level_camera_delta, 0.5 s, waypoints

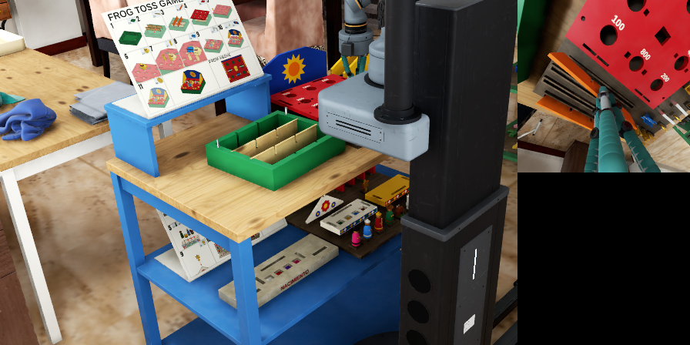R 242 724 1854, 0 100 1, -49 -1 87, 11. Base. Camera 816, -4 46 89, 100 8 0

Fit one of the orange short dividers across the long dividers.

R390459414499571501489 B500500500
